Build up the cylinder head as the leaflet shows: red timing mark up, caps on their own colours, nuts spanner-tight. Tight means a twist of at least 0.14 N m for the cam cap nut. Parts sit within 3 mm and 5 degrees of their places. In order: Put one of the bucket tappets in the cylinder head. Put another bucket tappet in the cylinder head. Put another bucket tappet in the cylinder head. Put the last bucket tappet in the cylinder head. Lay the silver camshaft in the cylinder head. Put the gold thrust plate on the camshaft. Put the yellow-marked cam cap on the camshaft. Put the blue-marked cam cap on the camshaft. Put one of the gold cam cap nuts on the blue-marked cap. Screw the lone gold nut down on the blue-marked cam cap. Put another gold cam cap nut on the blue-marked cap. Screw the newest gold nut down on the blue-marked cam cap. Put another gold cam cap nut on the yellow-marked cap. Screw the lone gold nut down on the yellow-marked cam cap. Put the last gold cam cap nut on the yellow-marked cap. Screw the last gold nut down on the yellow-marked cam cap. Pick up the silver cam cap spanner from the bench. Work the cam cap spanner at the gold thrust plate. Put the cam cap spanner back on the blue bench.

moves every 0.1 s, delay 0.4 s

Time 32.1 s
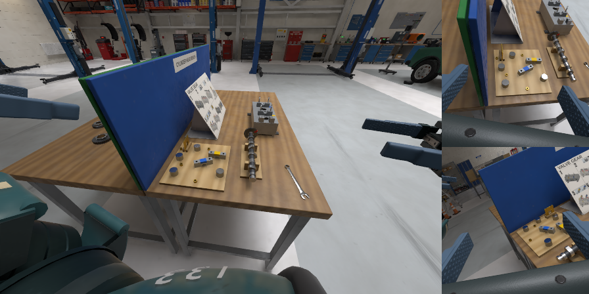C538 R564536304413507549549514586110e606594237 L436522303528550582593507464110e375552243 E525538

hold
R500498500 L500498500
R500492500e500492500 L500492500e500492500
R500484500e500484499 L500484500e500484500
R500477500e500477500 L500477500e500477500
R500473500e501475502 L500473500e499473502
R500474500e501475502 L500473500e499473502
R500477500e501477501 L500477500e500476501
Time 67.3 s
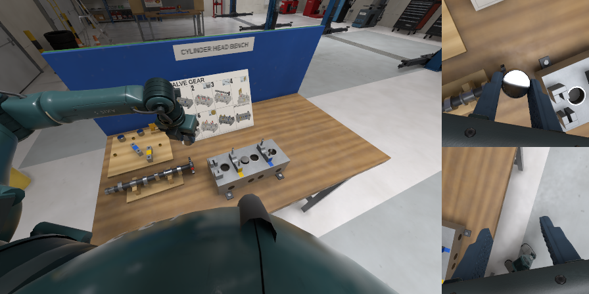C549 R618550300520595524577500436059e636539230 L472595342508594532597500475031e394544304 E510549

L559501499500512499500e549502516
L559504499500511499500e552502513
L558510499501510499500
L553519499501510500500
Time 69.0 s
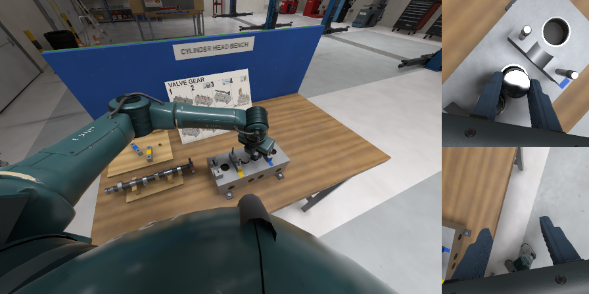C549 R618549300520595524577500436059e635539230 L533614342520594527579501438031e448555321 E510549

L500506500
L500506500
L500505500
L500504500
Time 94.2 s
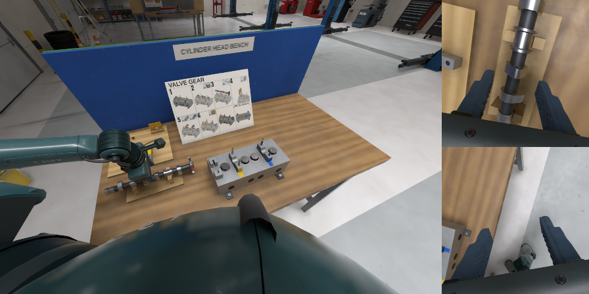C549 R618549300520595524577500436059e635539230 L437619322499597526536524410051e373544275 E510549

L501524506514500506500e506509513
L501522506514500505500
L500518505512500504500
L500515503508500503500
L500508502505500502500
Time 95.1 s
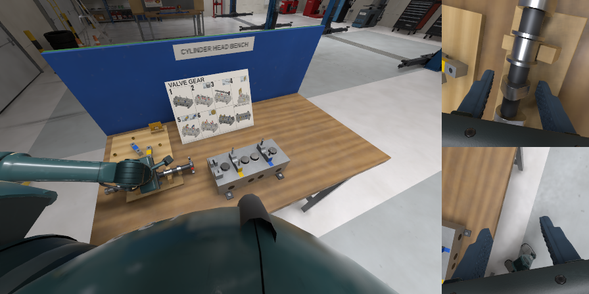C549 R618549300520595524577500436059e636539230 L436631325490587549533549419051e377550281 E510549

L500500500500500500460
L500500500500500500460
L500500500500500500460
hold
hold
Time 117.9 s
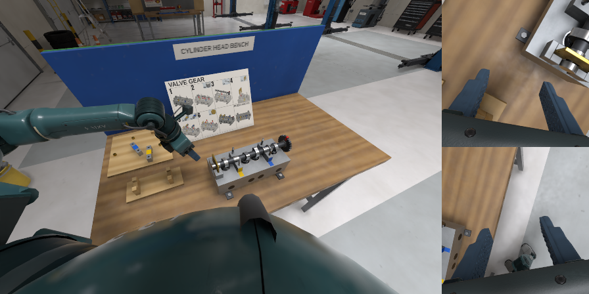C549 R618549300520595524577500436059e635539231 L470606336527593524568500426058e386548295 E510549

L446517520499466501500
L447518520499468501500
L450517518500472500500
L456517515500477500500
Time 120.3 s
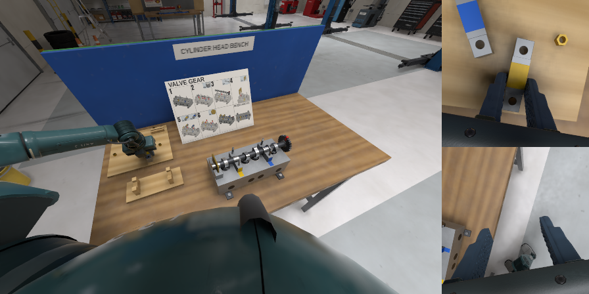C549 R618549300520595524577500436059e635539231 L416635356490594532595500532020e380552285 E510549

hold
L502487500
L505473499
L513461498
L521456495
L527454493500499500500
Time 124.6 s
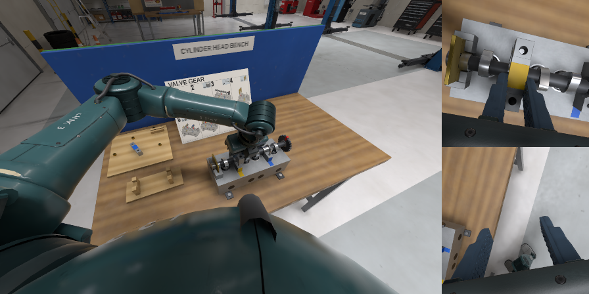C549 R618549300520595524577500436059e635539231 L514603332487594532593500537019e447544323 E510549

L500506500
L500505500
L500505500
L500505500
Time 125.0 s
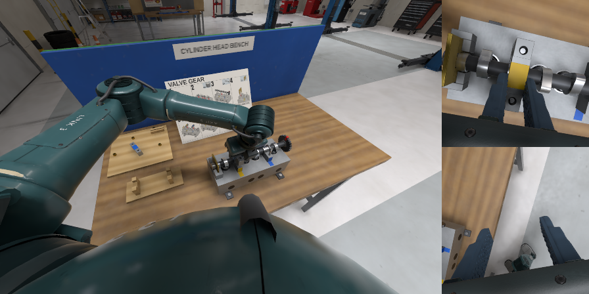C549 R618549300520595524577500436059e635539231 L514605332487594532593500537019e447546323 E510549

L500505500
L500503500
L500500500
hold
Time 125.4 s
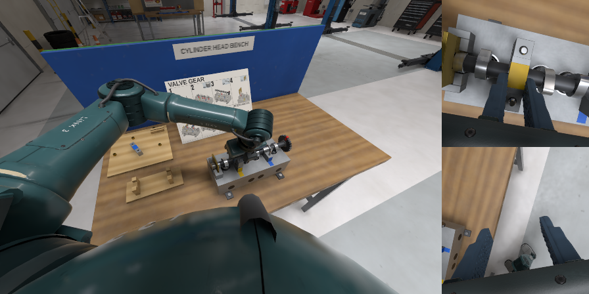C549 R618549300520595524577500436059e635539231 L513608332487594532593500537019e447547322 E510549

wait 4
L500500500500500500510
L500500500500500500509
hold
hold
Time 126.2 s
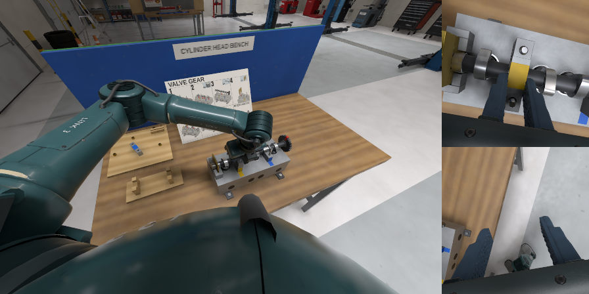C549 R618549300520595524577500436059e635539231 L514608332487594532593500537019e447547322 E510549

hold
L499490500
L496477501
L482474506500502500500
L462482512500505500500
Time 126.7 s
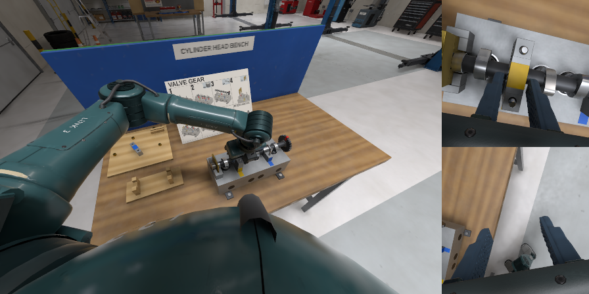C549 R618549300520595524577500436059e635539231 L514608332487594532593500537028e447547322 E510549

L449491516500508500500
L445497517500511500500
L445500517501513500500
L445501517501514500540
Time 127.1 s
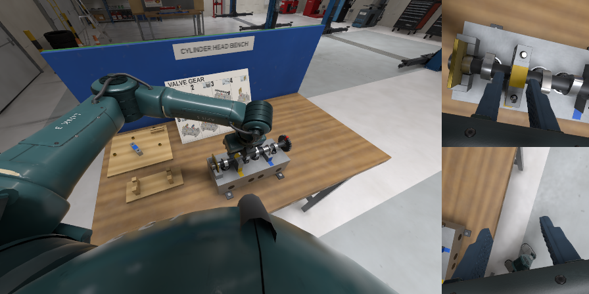C549 R618549300520595524577500436059e635539231 L510601333488594532593500536028e443544323 E510549

L445501517500514500540e441493472
L444501517501515500540
L445501516501516500540
L445502516501517501540
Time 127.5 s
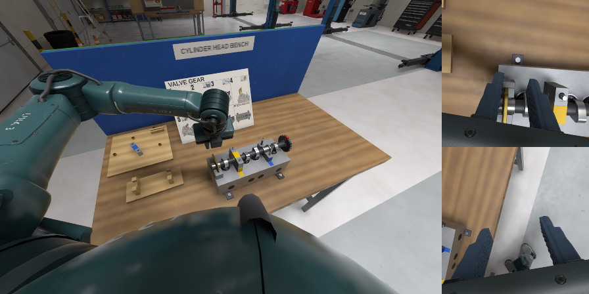C549 R618549300520595524577500437059e635539231 L488599339493594534598499522028e418541318 E510549

L445501517501517501538
L445501517500517500500
L445501516500517500500
L445502516501517500500
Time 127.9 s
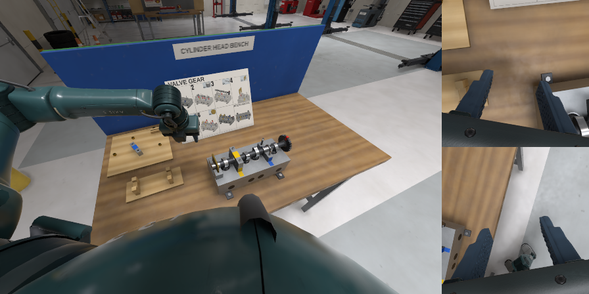C549 R618549300520595524577500436059e635539231 L465599346501594535600499500058e394540304 E510549

L446503516501517500500
L445504516501517500500
L447510515501516500500
L449518515501515500500
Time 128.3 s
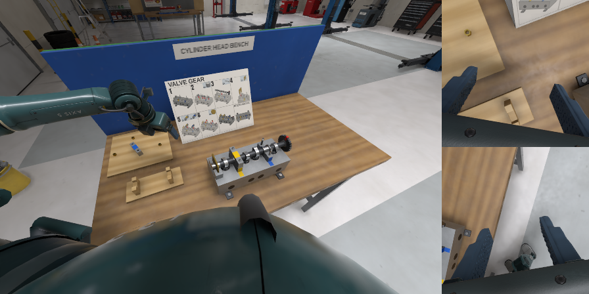C549 R618549300520595524577500436059e635539231 L442600352509593534597499476094e379540287 E510549

L454528513501515501500
L459537511501514501500e502503506
L467541509501512500500
L474539508501510500500
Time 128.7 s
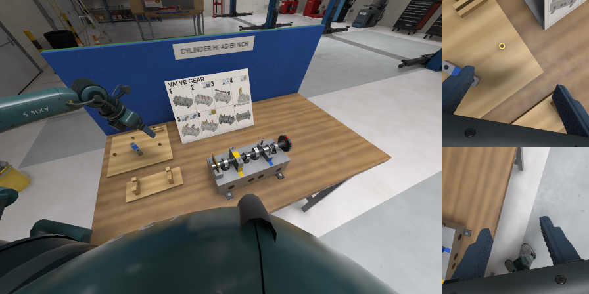C549 R618549300520595524577500436059e635539231 L419602359518593532589499454096e374540276 E510549

L481536504500507501500
L489529503
L495518501501501500500
hold
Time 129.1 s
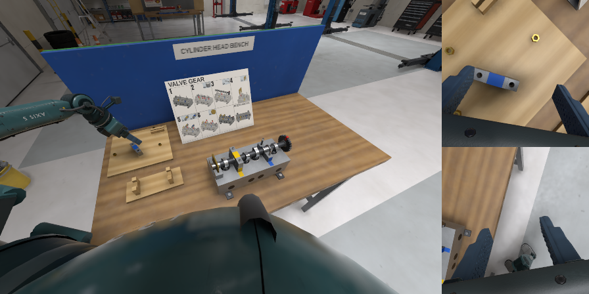C549 R618549300520595524577500436059e635539231 L402616363524593529578499437096e375542278 E510549

L500501500
hold
hold
L501504500
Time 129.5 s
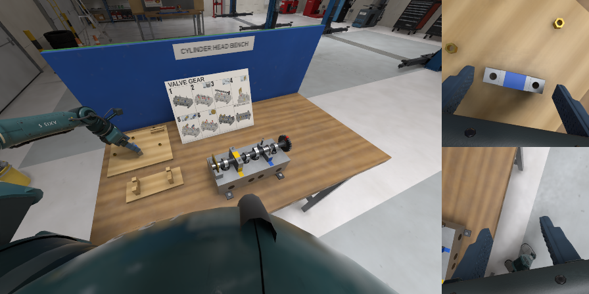C549 R618549300520595524577500436059e635539231 L396629365526593527574500432096e377546282 E510549

L501511500
L501515500
L500514500
L500511500
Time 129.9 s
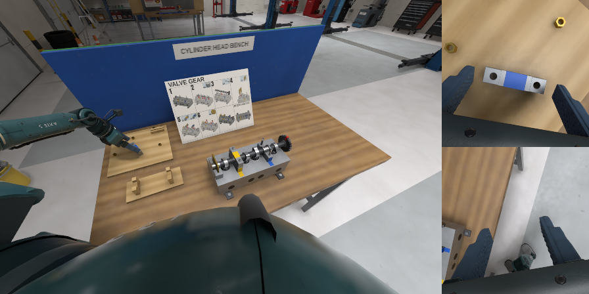C549 R618549300520595524577500436059e635539231 L396629365526593528574500432096e377546282 E510549

L500509500
L501506500
hold
hold
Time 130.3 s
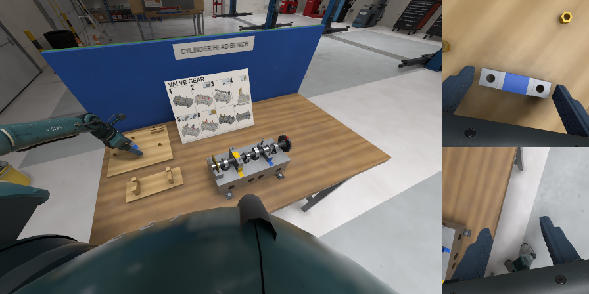C549 R618549300520595524577500436059e635539231 L397635365526593528574500432096e378548283 E510549

L500499500500501500460
L499499500500500500460
L499500500500500500460
L500500500500500501490
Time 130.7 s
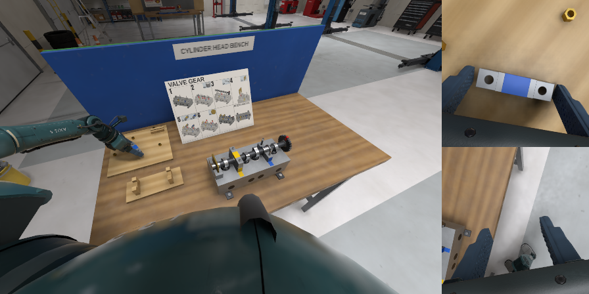C549 R618549300520595524577500436059e635539231 L397637365526593528574500432096e379549284 E510549

L500500500500500501490
L500500500500500500490
hold
hold
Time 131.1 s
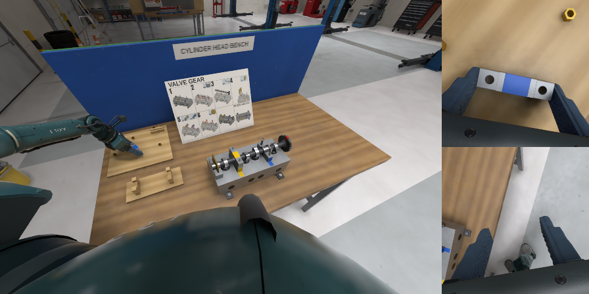C549 R618549300520595524577500436059e635539231 L397636365526593528573500432082e379549284 E510549

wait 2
L502486500
L506471499
L515458499500501500500
L524453497499503500500
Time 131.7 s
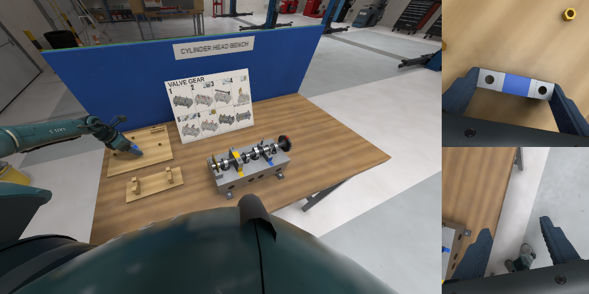C549 R618549300520595524577500436059e635539231 L397636365525593528574500432081e379549284 E510549

L531452496499504500500
L536454495500504500500
L542460494500504500500
L548468494500505499500
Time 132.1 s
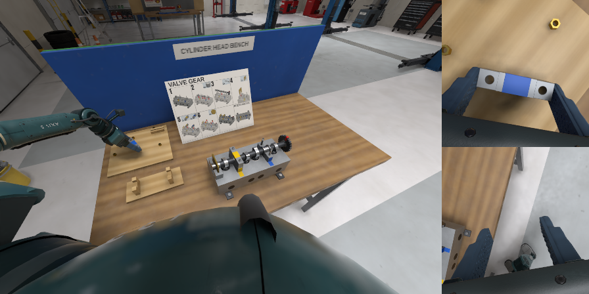C549 R618549300520595524577500436059e636539231 L400626364525593528573500432081e377546281 E510549

L553478493500505499500e506493514
L556485493500505500500
L558491492500505500500
L559494492499506499500
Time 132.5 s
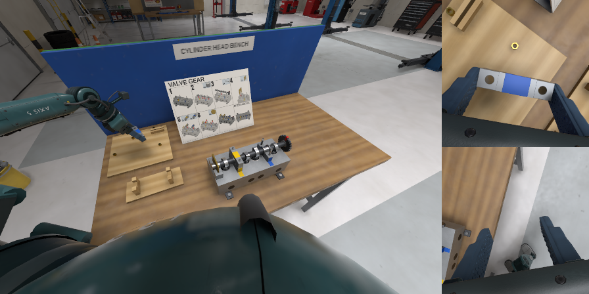C549 R618549300520595524577500436059e635539231 L414608362526593526569500428081e375541279 E510549

L558496492499506499500
L558496492500506500500
L559496491501506500500e525496530
L559495491500506500500
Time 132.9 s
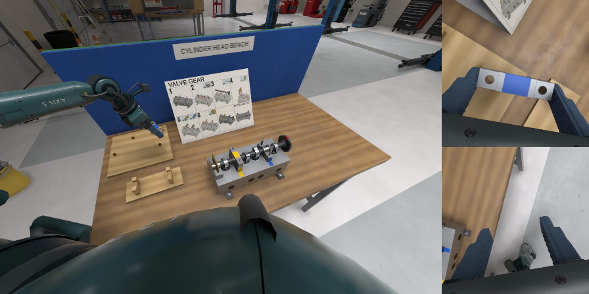C549 R618549300520595524577500436059e635539231 L437600360528593524564500423081e379539286 E510549

L558495492500506499500
L558496492500505499500
L558496492500505500500
L558495492500505500500e542497526
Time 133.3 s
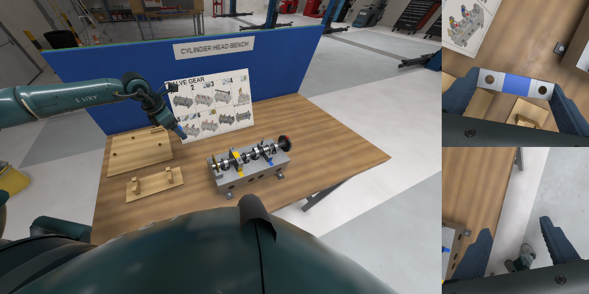C549 R618549300520595524577500436059e635539231 L462599357530593521557500418081e388539298 E510549

L558495492500505499500e543494523
L558495491500505499500e544496520
L558495491500505500500
L558496492500505500500
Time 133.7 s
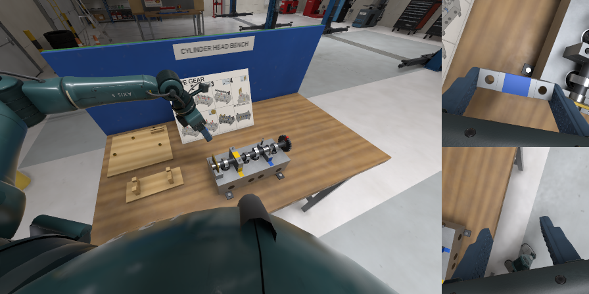C549 R618549300520595524577500436059e635539231 L486597354532593519551500414081e402539310 E510549

L557496492500505499500
L556496492501504499500
L552498492501503500500
L546502493500502500500
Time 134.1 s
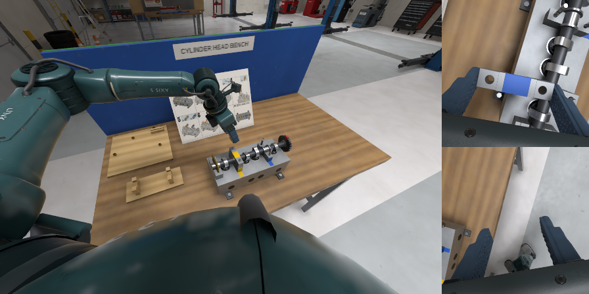C549 R618549300520595524577500436059e635539231 L511595350533593516544500410081e422537319 E510549

L531510496500502499500
L515516498
L504512500
L500504500
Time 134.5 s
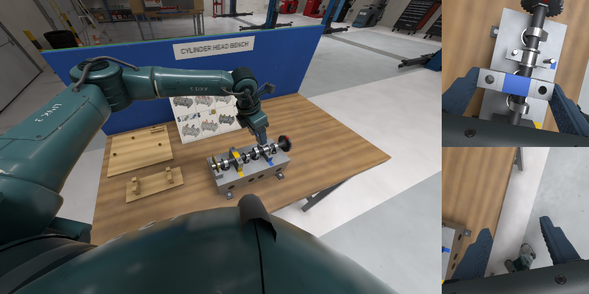C549 R618549300520595524577500436059e635539231 L534594348534593514539500408081e443537323 E510549

hold
hold
hold
L500502500500500501500
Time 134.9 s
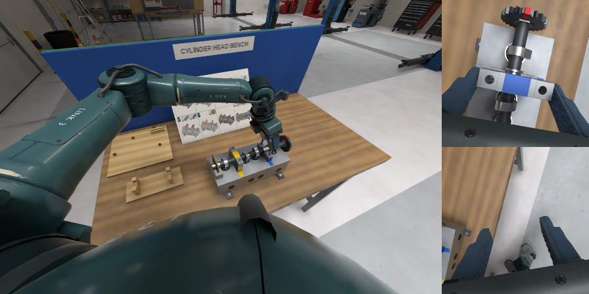C549 R618549300520595524577500436059e635539231 L543599346535593514537500407081e451541323 E510549

L500505500
L501506500
L500506500
L500505500
L500505500
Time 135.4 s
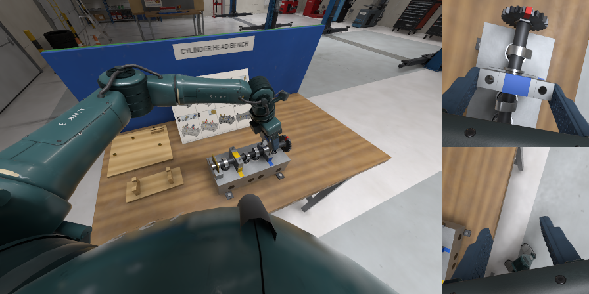C549 R618549300520595524577500436059e635539231 L543599347535593514537500407081e451541323 E510549

L500505500
L500506500
L500506500
L500506500
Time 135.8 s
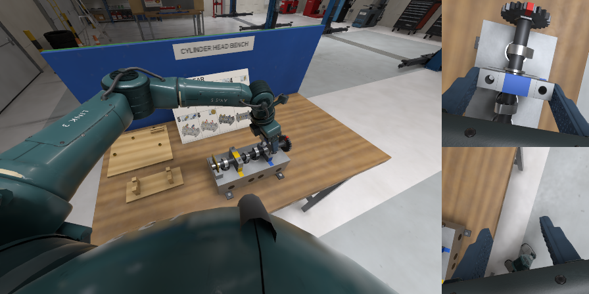C549 R618549300520595524577500436059e635539231 L543602346534593514537500407081e452542323 E510549

L500505500
L500505500
L500506500
L500506500
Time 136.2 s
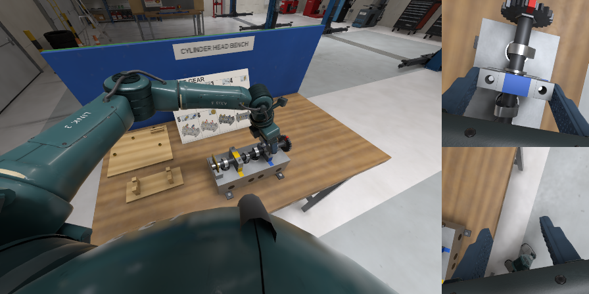C549 R618549300520595524577500436059e635539231 L543604347534593514537500407081e452543322 E510549

L500505500
L499505500
L499506500
L500506500
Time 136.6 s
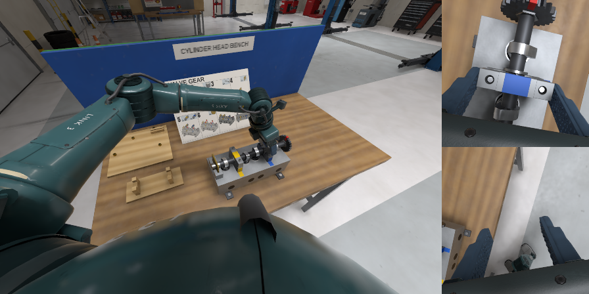C549 R618549300520595524577500436059e635539231 L543607347534593514537500407081e452545322 E510549

L500506500
hold
L500500500500500500500
hold
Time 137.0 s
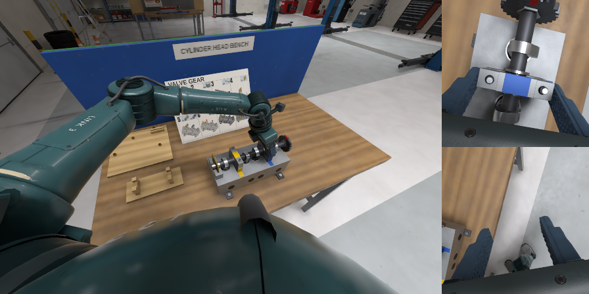C549 R618549300520595524577500436059e635539231 L543609347534593514537500407081e452546322 E510549

hold
hold
hold
hold
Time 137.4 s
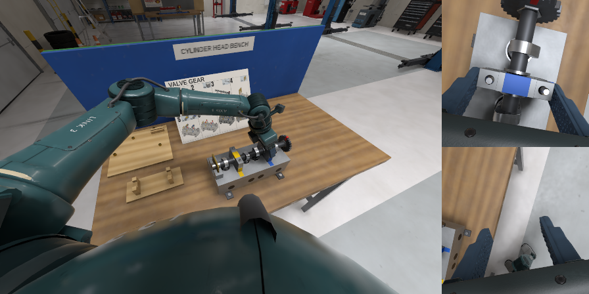C549 R618549300520595524577500436059e635539231 L543610347535593514537501407081e452546322 E510549

L500500500500500500510
hold
hold
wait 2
L498490500
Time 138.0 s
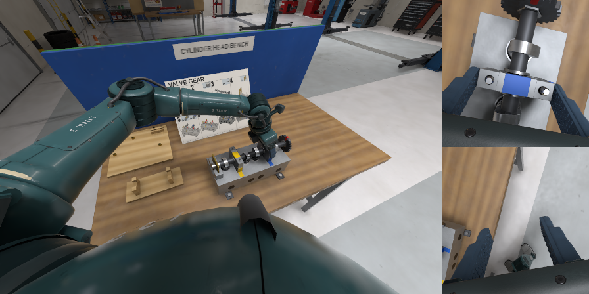C549 R618549300520595524577500436059e635539231 L543610347534593514537501407089e452546322 E510549

L496477501
L481474505499495501500
L462481511499490502500
L447491515498484503500
L443498516498479504500
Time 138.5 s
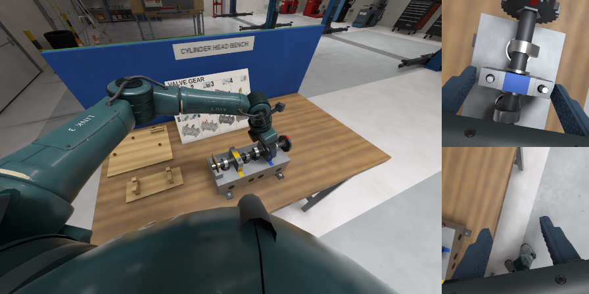C549 R618549300520595524577500436059e635539231 L542607347534593514537500407091e452546322 E510549

L442501515497475504500
L442502515497473504460
L441502515496472504460
L441502515496470504460e470494492
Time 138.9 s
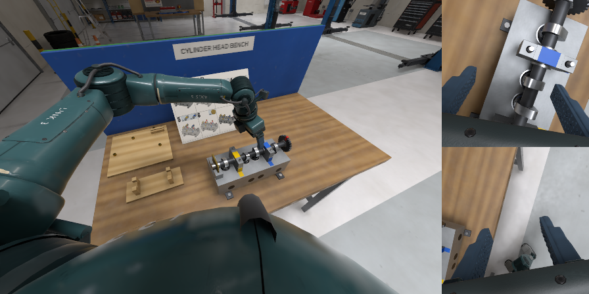C549 R618549300520595524577500437059e636539231 L523601352527594519556500417091e436539322 E510549

L442502515495469503460e472493491
L442502515495468503460
L441502514494467502461
L441501513494467502500
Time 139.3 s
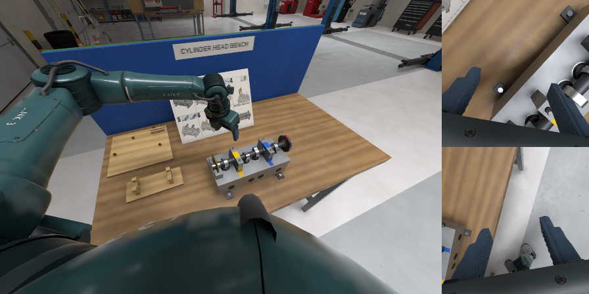C549 R618549300520595524577500436059e635539231 L501601357516596523582500442077e424538320 E510549

L442502513494467501500
L443502513494467500500
L443504513494467499500
L444508513494468499500
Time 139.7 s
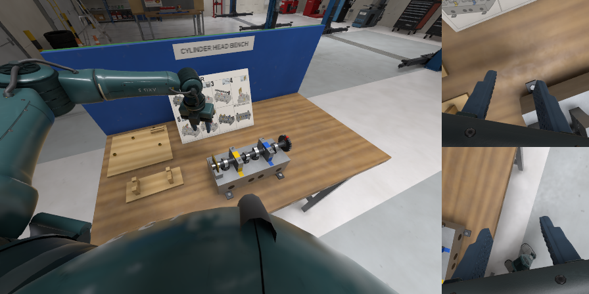C549 R618549300520595524577500436059e635539231 L476602362503598519599500486041e412536316 E510549

L447516512495469498500
L451525511496471498500e489508492
L457534510496473498500
L463540509497475498500
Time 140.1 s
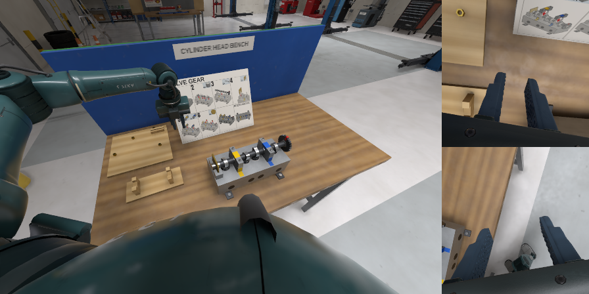C549 R618549300520595524577500436059e635539231 L452603367497599510594500533025e403537310 E510549

L468544507497478498500
L473541506498481498500
L481535505499487498500
L490528503500493499500
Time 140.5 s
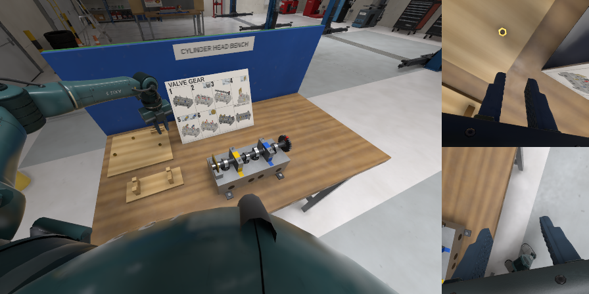C549 R618549300520595524577500436059e635539231 L433615372498600502572500569025e398541307 E510549

L496517501
hold
L500501500
hold
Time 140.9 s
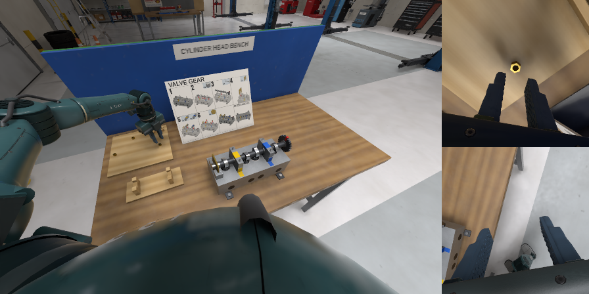C549 R618549300520595524577500436059e636539231 L423631374501600499554500584025e400550308 E510549

hold
L499504500
L499510500
L499512501
L500511501
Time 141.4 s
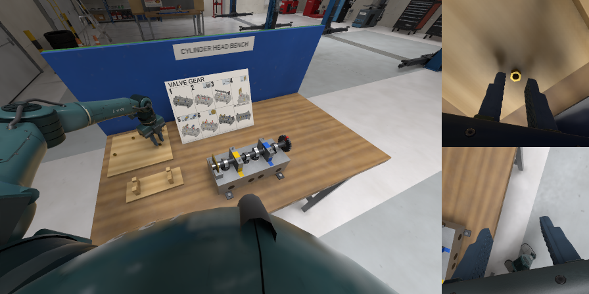C549 R618549300520595524577500436059e635539231 L422634374500600500553500585025e401552308 E510549

L500507500
hold
hold
L500500500500499500475
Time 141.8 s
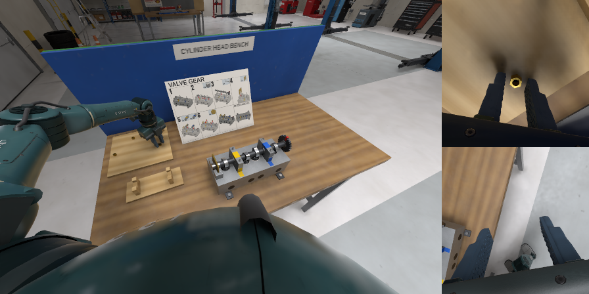C549 R618549300520595524577500436059e635539231 L422638374500600500553500585025e403554308 E510549

hold
L500500500500500500500
hold
hold
hold
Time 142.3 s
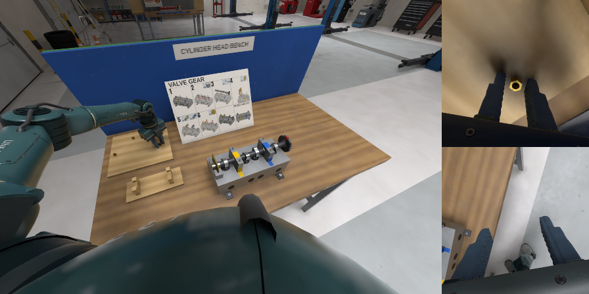C549 R618549300520595524577500436059e635539231 L422639374500600500553500585023e403555308 E510549

L501486500
L504472499
L513460497
L522456494
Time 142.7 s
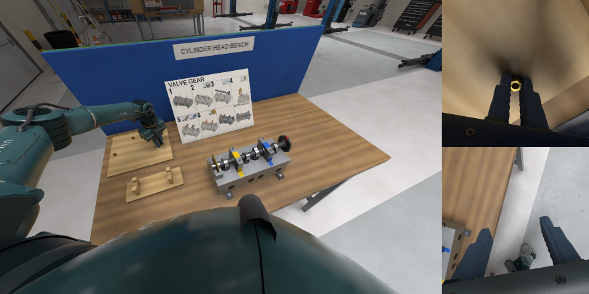C549 R618549300520595524577500436059e635539231 L422639374500600500553500585012e403555308 E510549

L529454492500499500500
L534457490e500478503
L540464488499499500500
L546472487499499500500
